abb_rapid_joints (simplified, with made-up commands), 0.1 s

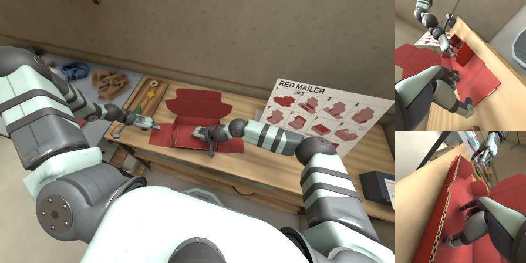R joints 70 14 82 94 37 23 -106, 414 100 793, 12 -3 -99, 22 98 0, 47, tips 11 -1 104, 13 81 105, 5 37 63, -8 34 55. L joints 123 49 -21 104 -39 -25 -116, 375 339 827, 16 -9 -98, -27 95 -14, 29, tips 13 -11 94, 13 -68 95, 5 -37 62, -8 -34 55. Torso joints 746. Base. Head 17 62. Camera 112 20 1461, 45 14 -88, 30 -95 0
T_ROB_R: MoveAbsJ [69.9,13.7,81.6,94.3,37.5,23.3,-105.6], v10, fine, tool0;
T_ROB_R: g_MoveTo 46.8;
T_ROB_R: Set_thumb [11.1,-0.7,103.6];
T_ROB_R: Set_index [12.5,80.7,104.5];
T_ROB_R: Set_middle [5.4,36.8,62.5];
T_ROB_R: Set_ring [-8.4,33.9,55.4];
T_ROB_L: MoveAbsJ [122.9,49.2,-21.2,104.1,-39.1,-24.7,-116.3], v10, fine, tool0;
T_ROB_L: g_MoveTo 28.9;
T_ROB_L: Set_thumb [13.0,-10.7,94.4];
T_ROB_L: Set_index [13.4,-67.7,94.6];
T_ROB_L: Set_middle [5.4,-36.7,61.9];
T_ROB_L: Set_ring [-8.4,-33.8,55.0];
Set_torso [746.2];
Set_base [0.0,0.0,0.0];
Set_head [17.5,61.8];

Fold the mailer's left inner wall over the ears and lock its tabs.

T_ROB_R: MoveAbsJ [68.7,13.8,80.8,93.1,35.6,22.8,-107.4], v60, fine, tool0;
T_ROB_R: g_MoveTo 32.2;
T_ROB_R: Set_thumb [12.5,9.3,103.8];
T_ROB_R: Set_index [13.3,78.1,105.1];
T_ROB_R: Set_middle [5.4,36.8,62.6];
T_ROB_R: Set_ring [-8.3,34.0,55.4];
T_ROB_L: MoveAbsJ [118.1,50.6,-18.2,100.8,-39.5,-24.8,-116.8], v200, fine, tool0;
T_ROB_L: g_MoveTo 20.7;
T_ROB_L: Set_thumb [13.0,-19.6,91.4];
T_ROB_L: Set_index [14.4,-58.7,90.6];
T_ROB_L: Set_middle [5.4,-36.7,60.9];
T_ROB_L: Set_ring [-8.4,-33.8,54.0];
Set_base [0.0,-0.1,0.0];
